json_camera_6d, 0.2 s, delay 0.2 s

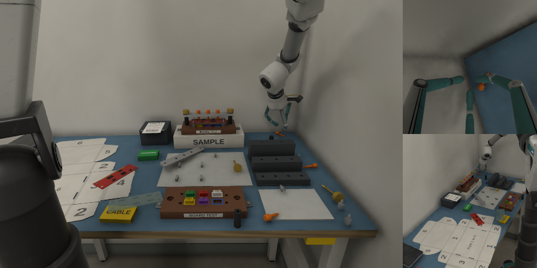R 361 -44 1015, 38 54 75, -70 70 -15, 29, tips 0 -21 199, 18 10 200, -18 10 200. Base. Camera 435, -4 -91 -41
{"arm": {"position": [0.361, -0.044, 1.015], "rotation": [0.608, 0.467, -0.642, -0.699, 0.699, -0.153], "gripper": 0.029, "thumb": [0.000, -0.021, 0.199], "index": [0.018, 0.010, 0.200], "middle": [-0.018, 0.010, 0.200]}, "base": [0.000, 0.000, 0.000]}

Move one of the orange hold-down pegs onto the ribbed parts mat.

{"arm": {"position": [0.349, -0.048, 1.014], "rotation": [0.445, 0.533, -0.720, -0.869, 0.451, -0.203], "gripper": 0.017, "thumb": [0.000, -0.017, 0.199], "index": [0.014, 0.008, 0.199], "middle": [-0.013, 0.008, 0.199]}, "base": [0.000, 0.000, 0.000]}
